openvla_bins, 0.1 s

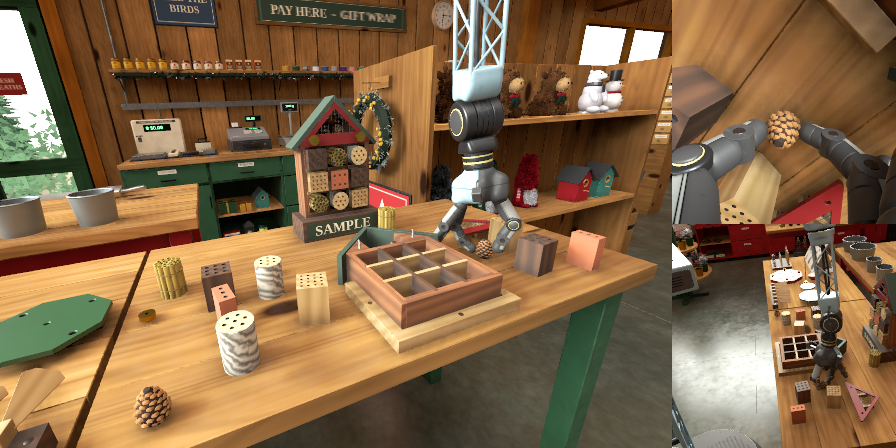R 339 46 707, 18 95 25, -85 3 52, 31, tips 0 -29 175, 30 116 165, 0 25 177, -30 111 168. Base. Camera 325, -5 -94 -33

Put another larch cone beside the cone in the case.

128 124 127 128 128 128 27 128 128 128 128 126 129 128 128 128 128 128 128 128 128 128
